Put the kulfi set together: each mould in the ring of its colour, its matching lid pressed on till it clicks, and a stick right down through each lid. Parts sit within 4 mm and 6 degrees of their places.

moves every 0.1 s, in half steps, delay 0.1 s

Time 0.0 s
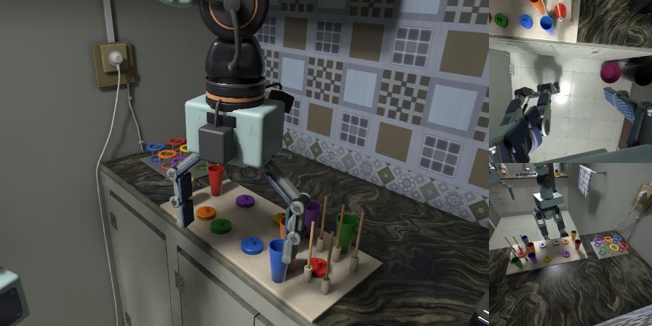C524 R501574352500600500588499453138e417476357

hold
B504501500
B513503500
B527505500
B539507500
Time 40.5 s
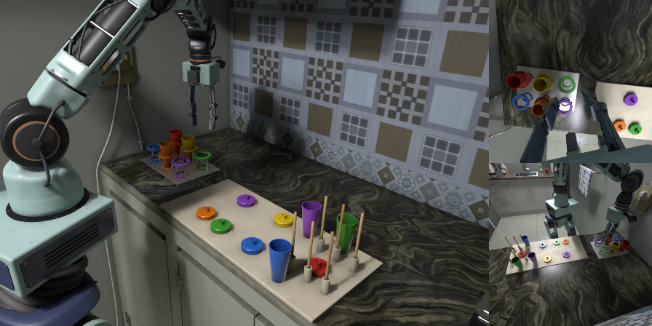C524 R473596536500600501589500454056e458498454

R565496421e514484444
R566498420e514486444
R565500421e510488448
R565502418e507490448
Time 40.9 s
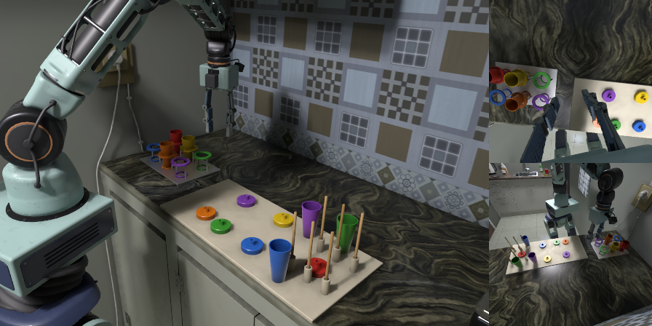C524 R488595518500600501589501454057e461494440

R565502418e508494451
R565504421e508496454
R565506421e509498455
R565506418e510502458
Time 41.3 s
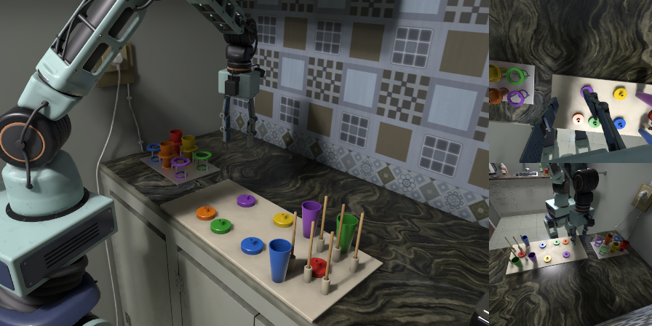C524 R502595500500600501589501454060e462492429

R565506418e511504459
R565508421e513506461
R565510421e514510462
R566510420e516514463
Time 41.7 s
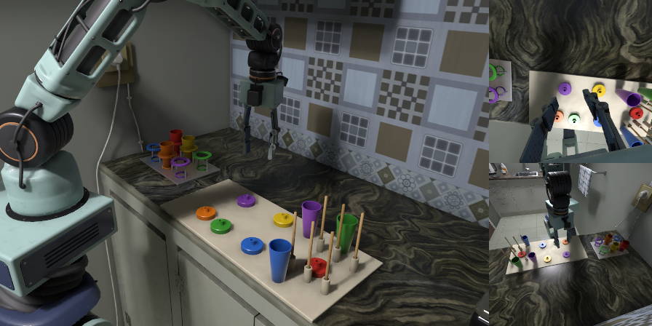C524 R516597482499600501589501454060e465493419

R565512421e517516465
R564514423e519518466
R564514423e519520466
R561516426e519522469
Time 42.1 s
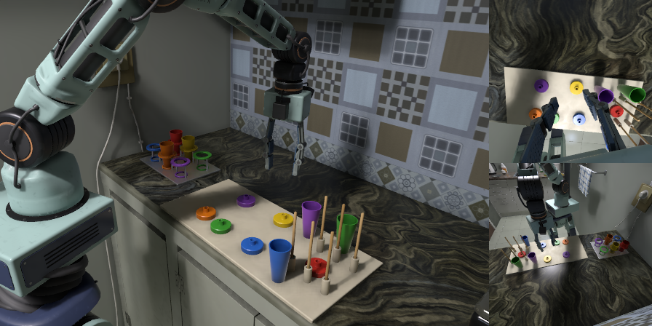C524 R530599465499600500589501454060e469496411

R554518433e519522474
R545518444e517522477
R531516461
R518514476
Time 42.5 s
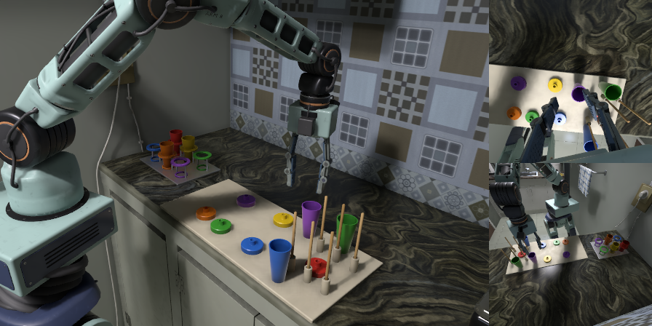C524 R542603450499600500589501454060e473501405

R509510489
hold
R500502500
hold
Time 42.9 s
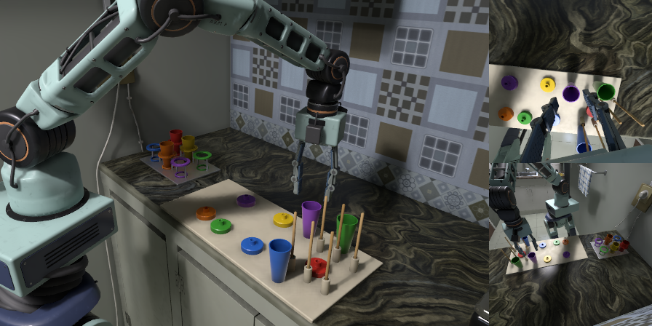C524 R544605446500600500589501454060e475503404

hold
R501510498
R501524498
R501540498
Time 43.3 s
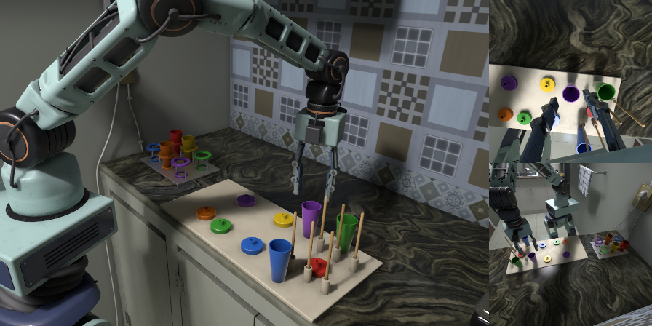C524 R544606446500600500589500454060e475504404

R500546500
R500538500
R500524500
R500510500
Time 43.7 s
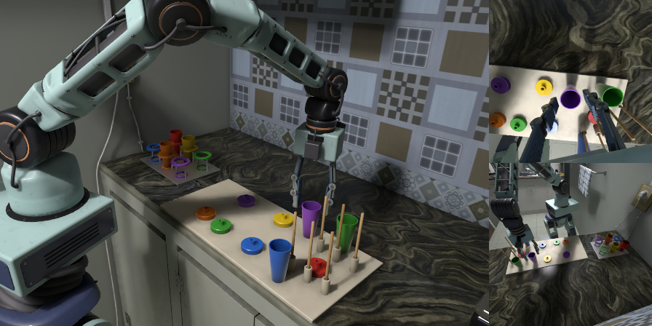C524 R544615446499600500589500454060e478507404

hold
hold
R500500500500500500480
hold
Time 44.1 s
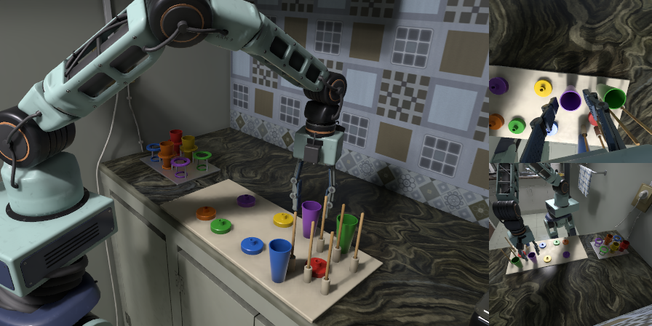C524 R544616446500600500589500454060e478507404

hold
hold
hold
hold
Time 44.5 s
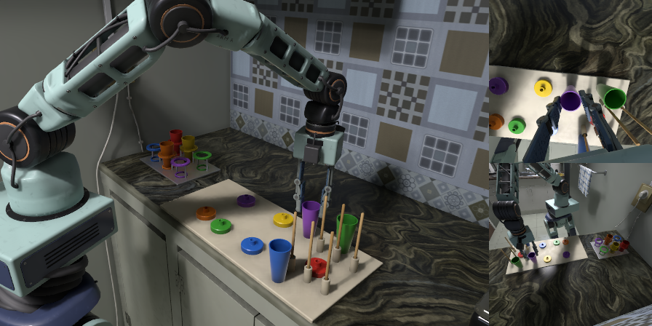C524 R544616446500600500589500454042e478507404

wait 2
R499488502
R492476506
R475462523
R455454540
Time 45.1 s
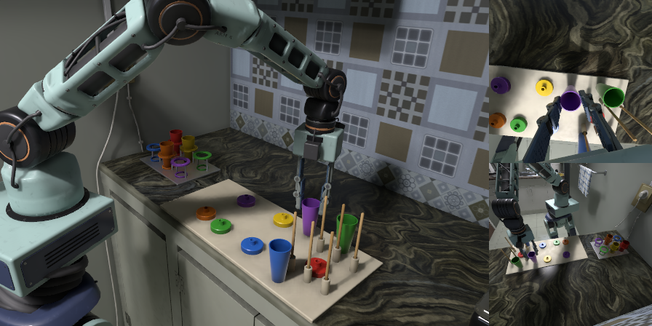C524 R544613447500600500589500454042e477506404

R438454554e466458515
R427460564e463460518
R423466568e462462526
R420472571e464466530
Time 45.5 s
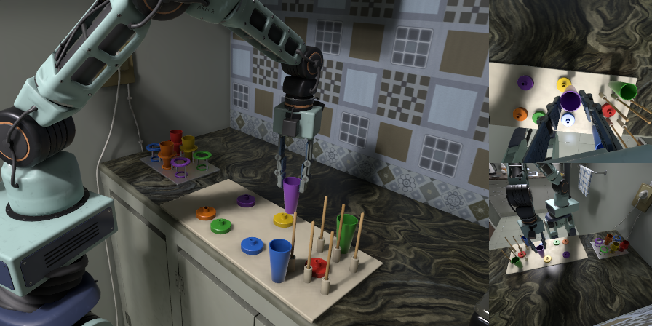C524 R531604458500600500589500454042e469497408

R423478568e467472530
R422480570e471476531
R419482570e471478531
R418484572e473480532
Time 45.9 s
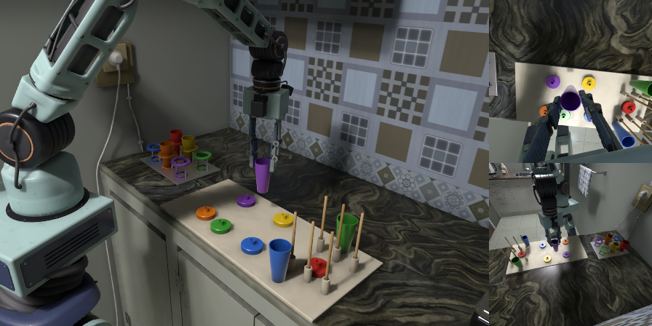C524 R514599474500600500589500454042e461490415

R420486571e476484534
R420488571e480488536
R420492571e483492535
R420494571500500500500e484496537
